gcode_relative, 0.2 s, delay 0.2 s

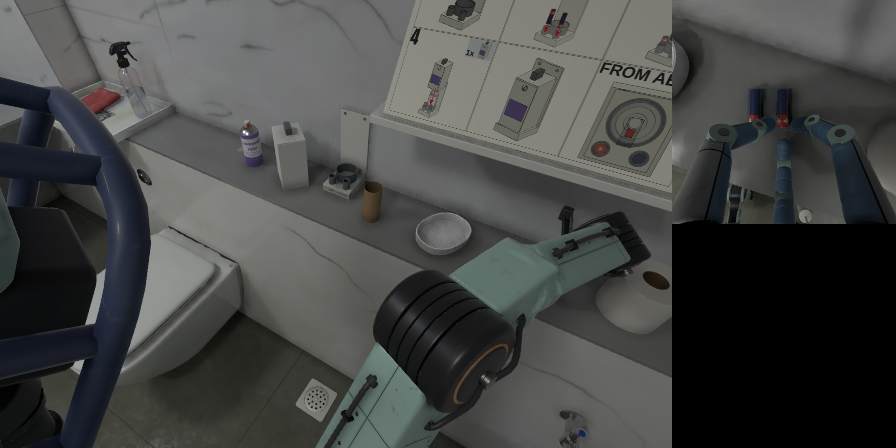R 542 -359 34, 50 -2 -87, -44 -87 -24, 22, tips 0 -20 146, 16 9 146, -16 10 146. Base. Camera -9 -50 642, 69 16 -71, 23 -97 0

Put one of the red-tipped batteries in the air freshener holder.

G91 G1 X0.3 Y0.3 Z-2.6 A0.3 B0.6 C0.0 S22.9
